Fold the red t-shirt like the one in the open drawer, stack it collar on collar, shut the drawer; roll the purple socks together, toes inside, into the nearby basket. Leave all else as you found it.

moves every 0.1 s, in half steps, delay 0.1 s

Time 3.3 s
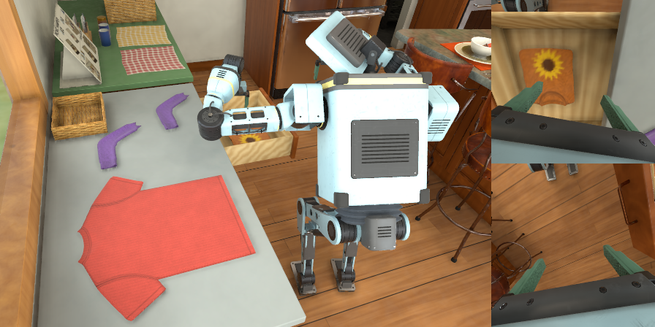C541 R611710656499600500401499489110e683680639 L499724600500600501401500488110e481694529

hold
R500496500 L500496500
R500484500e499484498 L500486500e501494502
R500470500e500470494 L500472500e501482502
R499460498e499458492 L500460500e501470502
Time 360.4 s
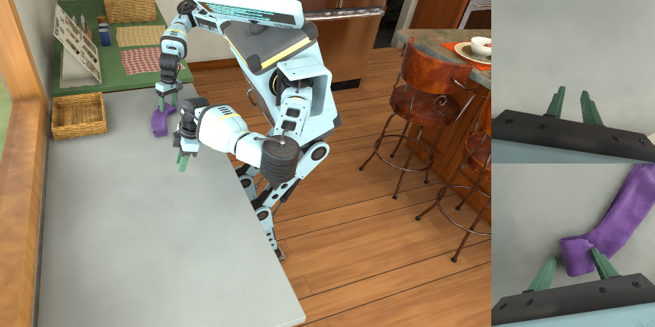C541 R425733609491599488442485420060e446652687 L459702478475596492531500405030e531652433

R494502496497500503500e499496498
R496500495498500501496e496496495
R499500496503500497500
R497496497509500495497
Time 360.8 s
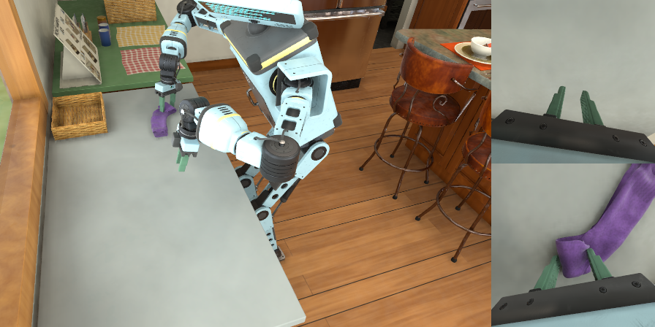C541 R424733608491599487442484420051e445651686 L459703478475597492531500405030e531652433

R496496495510500492500
R499498496510500492497
R499498498510500492500
R498496501510500492500
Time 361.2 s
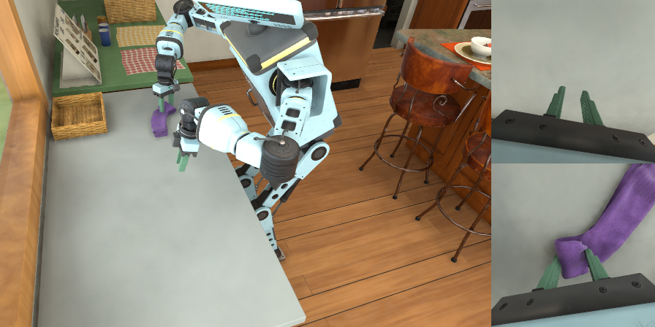C541 R424732607496600495442494419045e441650681 L459702478475596492531500405030e531652433

R499496498510500492500
R499496498511500494500
R499496498511500494500
R498496501510500492497
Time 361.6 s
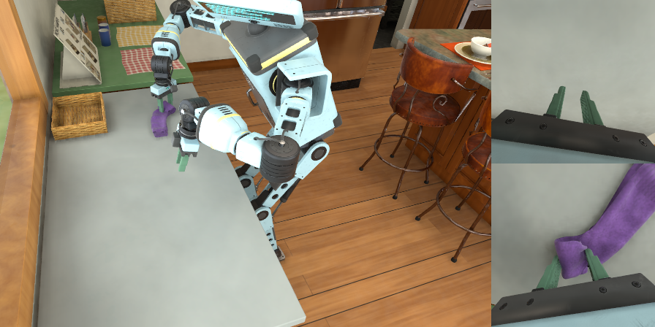C541 R424731607502600503442503419045e438649676 L459702478475596492531500405030e531652433

R498498501508500493496
R499498498508500493500
R499498498510500492500
R497496499510500492500
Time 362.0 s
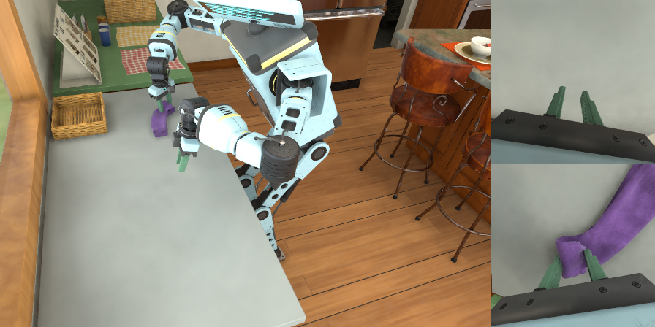C541 R423731607507599510442512419041e435649672 L459702478475596492531500405030e531652433

R499496498510500492500
R499498498511500494497
R499498498511500494500
R497498499510500492496
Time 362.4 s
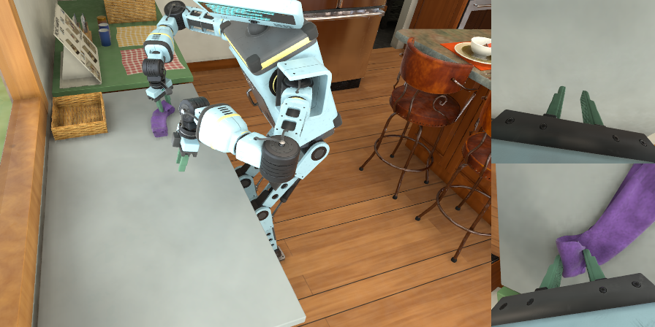C541 R423730606512598518443522421038e433649667 L459702478475596492531500405030e531652433

R497498497508500493500
R497498497508500493495
R497498497507500496500
R496500495505500496490
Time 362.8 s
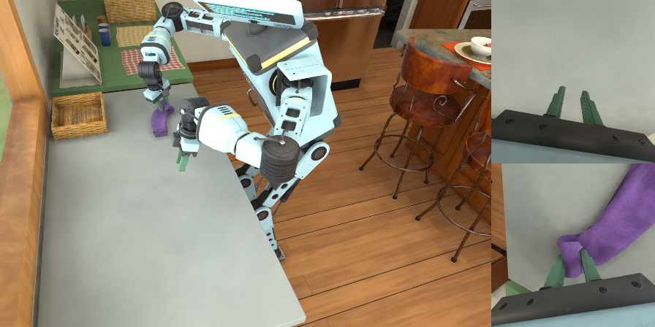C541 R423730605517596524444529422029e431649663 L459702478475596492531500405030e531652433

R496500493504500499490
R496500493
hold
hold
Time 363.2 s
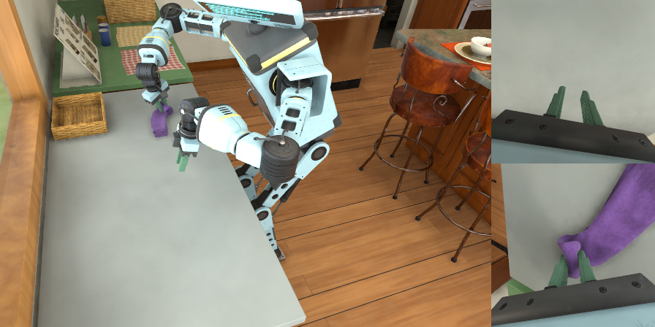C541 R422730604518595525444531423019e430649660 L459702478475596492531500405030e531652433

hold
R497502497501500497495
R496502495
R499502496
R500500500502500499500
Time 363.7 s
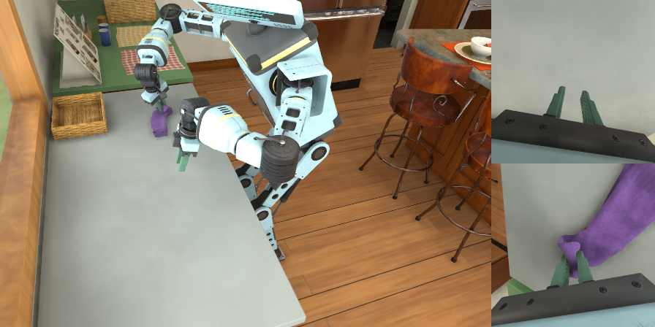C541 R421730604519595526445532423015e430649659 L459702478475596492531500405030e531652433

R500500500503498497500
R499500498505498496500
R499500498507496496500
R499498498508496493500
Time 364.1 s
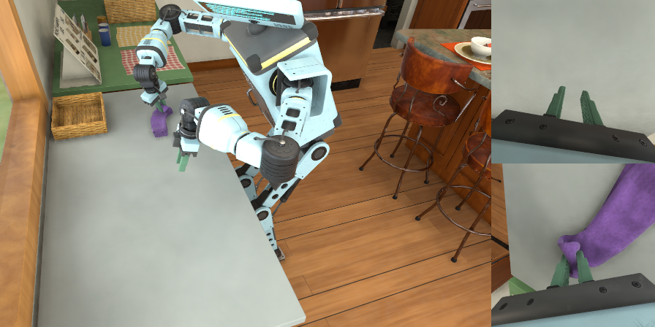C541 R421730603521593529446536423015e429649656 L459702478475596492531500405030e531652433

R499498498512494492500
R499498498514492491500
R499496496516492490500
R499496496516490490500
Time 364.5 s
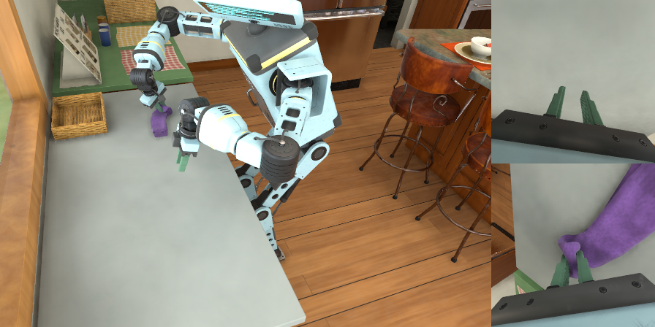C541 R421730603525589538453546425015e427650649 L459702478475596492531500405030e531652433

R498498494516488490500
R498498494516488492500
R498498494515486493500
R498498494515484493500e497498454
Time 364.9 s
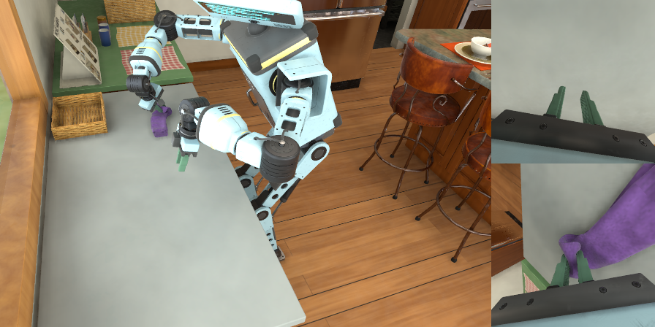C541 R421729602526582551463558427014e426651640 L459702478475596492531500405030e531652433

R498498494515484493500
R496498495515484495500
R498500494513482495500
R497498492513482495500
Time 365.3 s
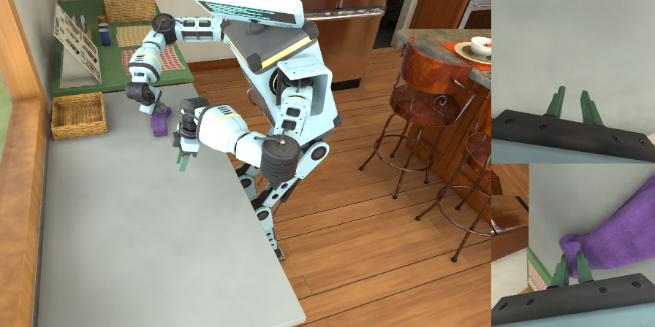C541 R420729600523574563475567430014e426652631 L459702478475597492531500405030e531652433

R497498492511482496500
R497500492511482496500
R497500492510482499500
R497500492510482499500
